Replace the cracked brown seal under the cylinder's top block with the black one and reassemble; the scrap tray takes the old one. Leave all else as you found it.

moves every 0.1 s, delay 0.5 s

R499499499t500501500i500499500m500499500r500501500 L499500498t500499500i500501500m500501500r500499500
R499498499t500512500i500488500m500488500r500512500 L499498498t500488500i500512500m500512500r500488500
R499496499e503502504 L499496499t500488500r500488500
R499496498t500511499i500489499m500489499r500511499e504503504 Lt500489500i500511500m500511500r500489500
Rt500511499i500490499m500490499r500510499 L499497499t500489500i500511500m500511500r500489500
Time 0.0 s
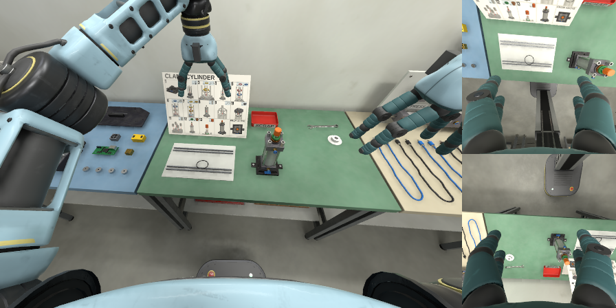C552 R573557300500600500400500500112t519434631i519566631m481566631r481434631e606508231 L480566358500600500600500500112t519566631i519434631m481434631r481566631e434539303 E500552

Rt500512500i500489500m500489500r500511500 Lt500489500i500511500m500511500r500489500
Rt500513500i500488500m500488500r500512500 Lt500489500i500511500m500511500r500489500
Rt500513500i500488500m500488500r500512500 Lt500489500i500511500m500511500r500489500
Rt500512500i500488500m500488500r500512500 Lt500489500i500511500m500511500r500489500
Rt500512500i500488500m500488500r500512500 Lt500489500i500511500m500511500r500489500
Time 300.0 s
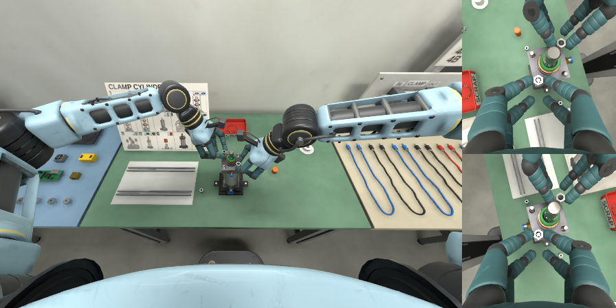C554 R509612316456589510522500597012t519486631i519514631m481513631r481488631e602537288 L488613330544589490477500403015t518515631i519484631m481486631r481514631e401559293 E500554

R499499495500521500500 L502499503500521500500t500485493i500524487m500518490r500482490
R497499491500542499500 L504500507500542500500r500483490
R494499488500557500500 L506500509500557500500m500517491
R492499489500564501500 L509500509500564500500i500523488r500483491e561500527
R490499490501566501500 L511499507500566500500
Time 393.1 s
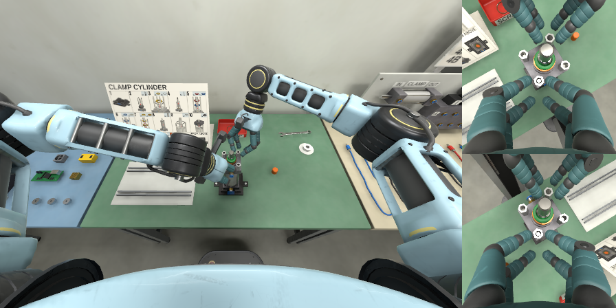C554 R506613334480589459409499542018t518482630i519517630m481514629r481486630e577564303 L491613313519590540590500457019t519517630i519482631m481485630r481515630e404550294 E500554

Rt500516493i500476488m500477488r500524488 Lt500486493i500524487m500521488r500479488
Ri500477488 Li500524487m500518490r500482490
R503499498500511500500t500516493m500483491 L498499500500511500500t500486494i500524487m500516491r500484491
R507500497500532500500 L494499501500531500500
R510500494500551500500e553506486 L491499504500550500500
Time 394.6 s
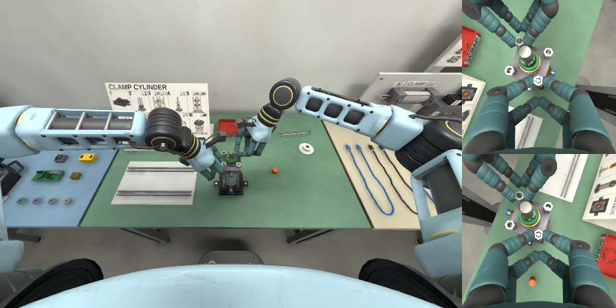C554 R509612331457589488471499596008t518488630i519512630m481506628r481495628e595563295 L488613316543589512528499404008t519511629i519487631m481494627r481506627e393550287 E500554

R489499506500434500500e431493522 L512498492501433499500t500503501i500498500m500493502r500507502e555498535
R490499503500445500500t500509500i500496500m500498501r500502501e440491516 L511498493502444499500t500498501i500505500m500499503r500501503
R494498500500465500500t500505500m500497501 L507498495502465499500i500505500m500500502r500499502
Rt500505500 Lt500496500m500502501
R499499498t500503500i500496500m500496500r500504500
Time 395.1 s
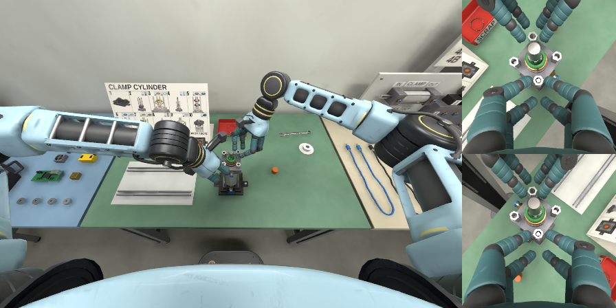C554 R508613333467589469431500572021t518480631i519518631m481514629r481486630e587564299 L490613314532590530569500427017t519516630i519482631m481490628r481510628e396549289 E500554

R499499498501499499500i500496500 Lt500496499i500507498m500506498r500494498
R500500499t500505498i500494498m500493498r500506498 Lt500491496i500515493m500515493r500486493
Rt500511495i500486493m500485493r500515493 Lt500486493i500523488m500522488r500478488
Rt500517492i500478488m500478488r500522488 Lt500486493i500524488m500519490
R502500498500511500500t500515492i500479489m500483490r500517490 L498499500500511501500t500486494i500524488r500483491
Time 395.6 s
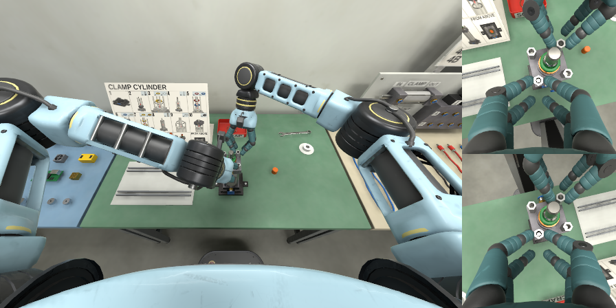C555 R505612334489589455402499522012t518486631i519515631m481514631r481486631e567562305 L492613312511589544597499477012t519514631i519485631m481487631r481513631e412549299 E500554

R506499496500532500500t500517493i500478489m500483491r500517491 L494499501500531501500
R509499494500551500500t500516493 L491499504500550500500
R511499492500562500500e563506479 L490499506500561500500
R510500490500566501500e563502474 L491499508500566499500
R508499488500567501500e558498471 L493500511500567499500
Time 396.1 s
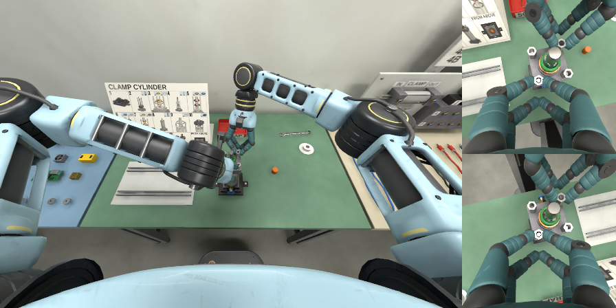C554 R505612334490589456402500522007t518488630i519512630m481505628r481495628e567562305 L492613312511589544597500477007t519511629i519488630m481495628r481506628e413549299 E500554

R505499489499555502500t500509497i500489496m500491496r500509496e544497475 L495499510501555498500t500493498i500513495m500509496r500491496
R503499492499534502500t500501500i500501500m500500499r500500499 L498499507501534498500t500501500i500501500m500501500r500501500
Rt500498500i500502500m500502500r500498500 Lt500502500i500498500m500498500r500502500
Rt500496500i500504500m500504500r500496500 Lt500504500i500496500m500496500r500504500
Rt500494500i500506500m500508501r500492501 Lt500505500i500494500m500492501r500507501
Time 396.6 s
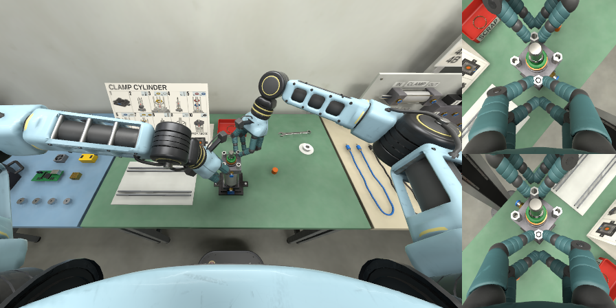C554 R508613332464590475443499582007t518488630i519511630m481505628r481495628e587564300 L489613314536590525557500418007t519510630i519487631m481495628r481506628e397549290 E500554

Rt500494500m500509502r500491502 Lt500506500i500496500m500491502r500508502
Rt500497500i500503500m500508502r500492502 L500499498m500491502r500508502
Rm500506501r500494501 Li500499500r500506501
Rm500504501r500496501 Lt500500501m500496501r500504501
Lt500500501
